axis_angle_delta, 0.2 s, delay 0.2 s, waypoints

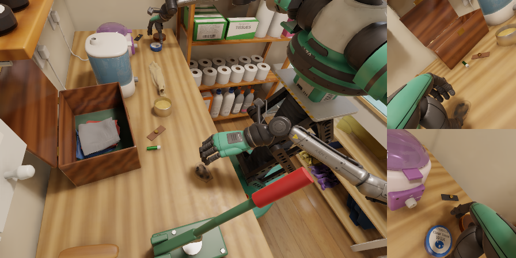R 499 -645 69, 7 3 -100, 42 -91 0, 96, tips 16 -11 123, 24 104 125, 6 105 125, -10 40 66, -21 39 60. L 430 154 85, 16 -8 -98, -96 20 -18, 44, tips 15 -17 124, 21 -76 125, 4 -76 125, -13 -77 122, -28 -78 109. Base. Camera 630 441 614, -24 -58 -78, -96 26 10

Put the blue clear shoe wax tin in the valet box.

right position: 0.1 0.2 -1.8; rotation: -0.95 0.07 -0.29 0.1; gripper: 8.9; thumb: -0.1 0.6 0.2; index: 0.0 -0.4 0.1; middle: 0.0 -0.2 0.0; ring: 0.0 0.0 -0.1; little: 0.0 0.0 0.0
left position: 0.0 0.0 0.0; rotation: 0.22 0.93 -0.30 0.5; gripper: 4.3; thumb: 0.0 0.0 0.0; index: 0.0 0.0 0.0; middle: 0.0 0.0 0.0; ring: 0.0 0.0 0.0; little: 0.0 0.0 0.0
base: 0.0 0.0 0.0
